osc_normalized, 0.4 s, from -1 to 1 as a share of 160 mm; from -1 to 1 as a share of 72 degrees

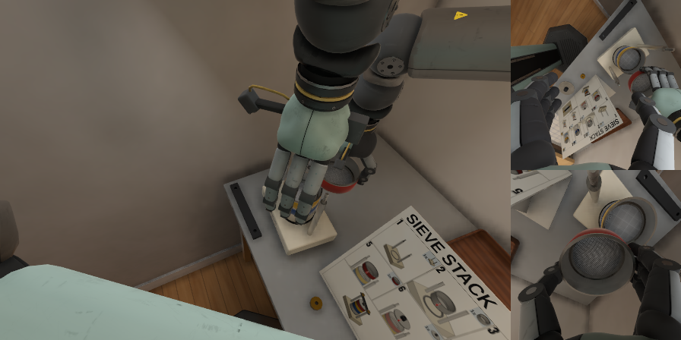R 514 -94 227, 1 -1 -100, 23 97 0, 96, tips 0 -56 146, 23 54 147, 0 58 147, -23 53 148. L 353 -1 390, 0 -1 -100, 97 -23 0, 112, tips 0 66 145, 23 -64 147, 0 -64 147, -23 -63 147. Base. Camera 127 17 689, 59 14 -80, 24 -97 0

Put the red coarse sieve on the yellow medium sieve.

[-0.063, 0.400, -0.067, 0.003, 0.000, -0.007, -0.29, 0.000, 0.000, 0.000, 0.000, 0.000, 0.000, 0.000, 0.000, 0.000, 0.000, 0.000, 0.000, 0.000, 0.007, 0.000, 0.000, 0.000, 0.000, -0.78, 0.000, 0.000, 0.000, 0.000, 0.000, 0.000, 0.000, 0.000, 0.000, 0.000, 0.000, 0.000, 0.000, 0.000, 0.000]
